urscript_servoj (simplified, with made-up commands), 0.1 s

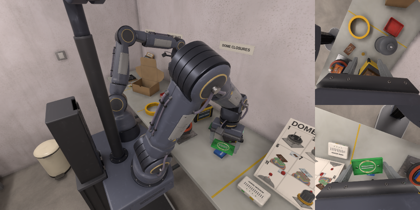R joints 5 11 3 118 -27 53 -9, 370 -260 1023, 0 -1 -100, -39 92 -1, 89. L joints -16 24 -14 82 -20 80 -57, 482 258 1131, -5 10 -99, 91 42 -1, 60. Torso joints 573. Base. Camera -82 -534 1548, 39 74 -54, 86 -50 -7
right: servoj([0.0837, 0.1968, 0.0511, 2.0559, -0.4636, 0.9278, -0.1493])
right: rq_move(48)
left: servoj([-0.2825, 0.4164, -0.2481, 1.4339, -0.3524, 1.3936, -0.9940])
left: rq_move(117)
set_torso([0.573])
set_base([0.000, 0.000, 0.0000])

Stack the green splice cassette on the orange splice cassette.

right: servoj([-0.0684, 0.2401, 0.1017, 2.0606, -0.4608, 0.9490, 0.1768])
right: rq_move(71)
set_base([0.000, 0.000, 0.0003])
